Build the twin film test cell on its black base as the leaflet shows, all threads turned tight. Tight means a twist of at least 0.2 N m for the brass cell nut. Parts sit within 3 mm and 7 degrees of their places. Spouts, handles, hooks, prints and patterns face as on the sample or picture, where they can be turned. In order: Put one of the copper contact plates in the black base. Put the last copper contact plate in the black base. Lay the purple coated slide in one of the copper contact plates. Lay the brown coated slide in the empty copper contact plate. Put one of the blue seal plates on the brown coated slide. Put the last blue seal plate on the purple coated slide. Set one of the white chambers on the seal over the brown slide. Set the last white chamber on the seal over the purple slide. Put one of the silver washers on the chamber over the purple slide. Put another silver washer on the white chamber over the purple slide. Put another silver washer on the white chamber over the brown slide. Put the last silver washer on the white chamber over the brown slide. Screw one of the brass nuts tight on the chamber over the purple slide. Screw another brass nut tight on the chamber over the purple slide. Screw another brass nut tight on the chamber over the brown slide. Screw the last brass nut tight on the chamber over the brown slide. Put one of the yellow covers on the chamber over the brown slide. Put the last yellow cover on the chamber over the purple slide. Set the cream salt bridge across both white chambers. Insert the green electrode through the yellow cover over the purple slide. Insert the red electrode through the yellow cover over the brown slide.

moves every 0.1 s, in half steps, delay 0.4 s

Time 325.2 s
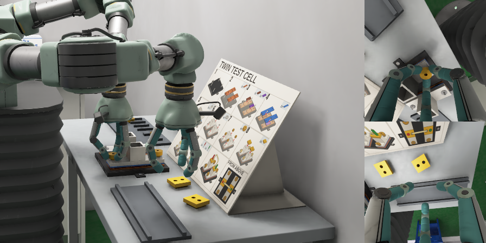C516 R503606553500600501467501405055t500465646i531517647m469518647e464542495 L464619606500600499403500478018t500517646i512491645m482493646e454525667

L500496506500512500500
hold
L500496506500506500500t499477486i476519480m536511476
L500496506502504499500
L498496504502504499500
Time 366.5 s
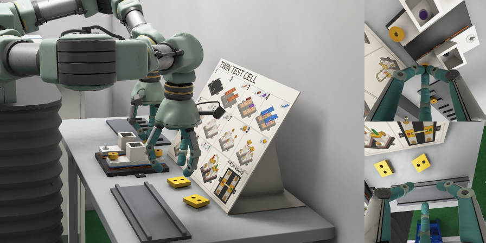C516 R503606553500600501467501405055t500465646i531517647m469518647e464541495 L484616638500600500401500486004t500511647i509496646m492496646e450528693

hold
L497510503i508494504
L497502503m492494504
L497492503500498500500i508493504m492495504
L498490501500462500500m492496504
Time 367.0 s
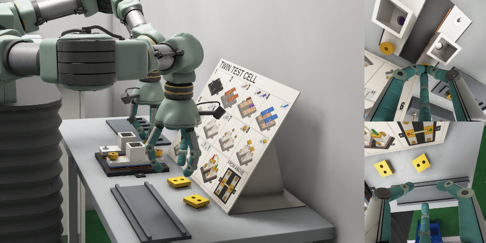C516 R503606553500600501467501405055t500465646i531517647m469518647e464541495 L484616638500600500401500515006t500511647i510497646m492492646e450527692

L498492501500414500500i504495502m499502500
L497494503500378500500i495502498m505506497
L496496501499364498500i493504497m506507497
L496498501499362498500i493504497
L497498503500362500500e502504499
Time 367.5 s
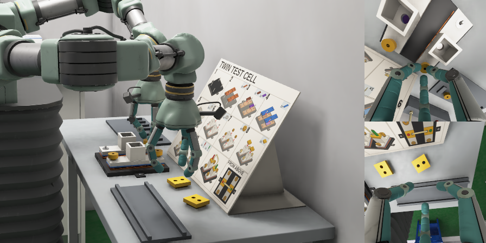C516 R503607553500600501467500405055t500465646i531517647m469518647e464541495 L484615638500600500400500501018t500511647i517491650m484487650e450526693

L497498503500362500500m501501499
L498498501500362500500
L497498500500362500500
L496498501500362500500
L496498501500362500500
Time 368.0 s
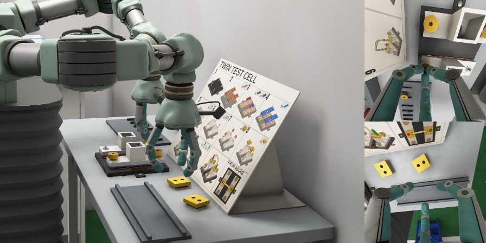C516 R503606553500600501467501405055t500465646i531517647m469518647e464541495 L484614638500600500452500412007t500511647i510494647m490494647e450527694

L497498503500362500500
L498498501500360500500
L497496500502360499500
L496498501502362499500
L496498501500362500500
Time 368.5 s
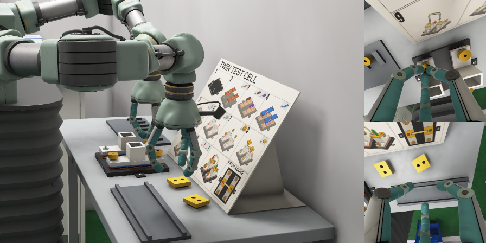C516 R503606553500600501467501405055t500465646i531517647m469518647e464541495 L484615638500600500557500418006t500511647i510494647m490495647e450528694

L496498501500362500500
L498498501500362500500
L498498501500362500500
L497498500500362500500
L496496501500362500500e503510500
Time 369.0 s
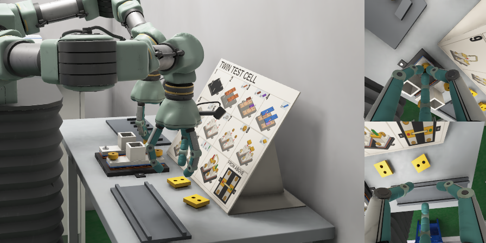C516 R503606553500600501467501405055t500465646i531517647m469518647e464541495 L484615638500600500599500515006t500511647i510494647m490495647e450530695

L497498503500362500500
L498498501500360500500
L497500500500364500500
L497506500500402500500
L496514501
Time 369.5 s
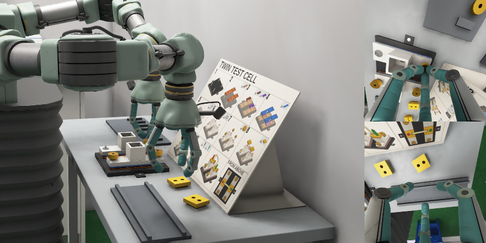C516 R503606553500600501467501405055t500465646i531517647m469518647e464541495 L484614638500600500530500595006t500511647i510494647m490495647e451534696

L498514501500524500500
L497510503500586500500
L497510503500624500500
L497508503500638500500
L497508503500640500500m499497502
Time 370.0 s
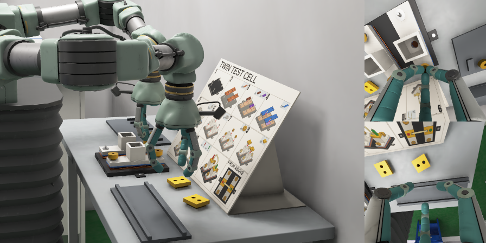C516 R503606553500600501467501405055t500465646i531517647m469518647e464541495 L484616638500600500456500590005t500511647i509495646m491495646e451537697

L497508503502642499500i503500502
L495508504502642499500
L494508502500642500500i503500502m499496502
L495510504501642502500
L495510504501642502500i504500502
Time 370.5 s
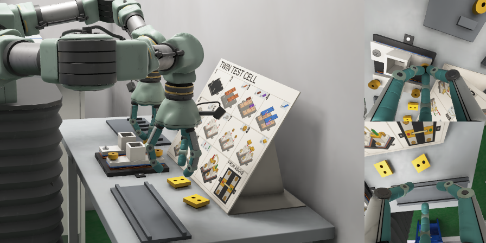C516 R503606553500600501467501405055t500465646i531517647m469518647e464541495 L484616638500600500550500587004t500511647i508495646m491496646e451534696

L495510504500642500500m499495502
L495510504500640500500i505499503
L495510504500640500500m498495503
L495510504502642499500m498494503
L497510505502642499500i506499503
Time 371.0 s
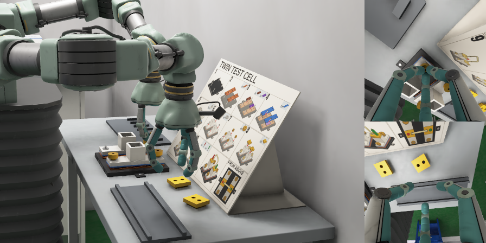C516 R503606553500600501467501405055t500465646i531517647m469518647e464541495 L484616638500600500600500493004t500511647i508495646m491496646e451531695

L497510505500642500500m498493503
L497510505500640500500i507499503
L498510504500640500500m497492503
L498510504500642500500
L498510504500642500500i507498503
